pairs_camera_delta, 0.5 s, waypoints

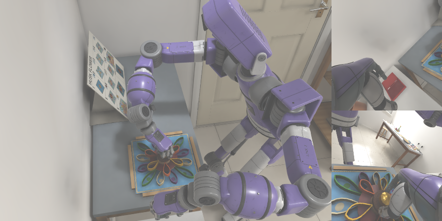R -9 180 1247, 1 68 73, 81 42 -40, 24, tips 15 20 124, 16 74 126, 6 44 68, -10 41 61. L 2 315 914, 0 68 73, 100 6 -5, 41, tips 15 -8 124, 15 -85 125, 6 -43 74, -10 -41 66. Base. Camera 1106, -1 -68 -74

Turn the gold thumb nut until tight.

R: position x=+0 y=+0 z=+0 rotation rx=-0.2 ry=-8.7 rz=-9.7 grip=-11 thumb thumb_x=+1 thumb_y=+6 thumb_z=+0 index index_x=+0 index_y=-9 index_z=+0 middle middle_x=+0 middle_y=+0 middle_z=+6 ring ring_x=+0 ring_y=+0 ring_z=+5 | L: position x=+0 y=+0 z=+0 grip=-1 thumb thumb_x=+0 thumb_y=+0 thumb_z=+0 index index_x=+0 index_y=+0 index_z=+0 middle middle_x=+0 middle_y=+0 middle_z=+0 ring ring_x=+0 ring_y=+0 ring_z=+0
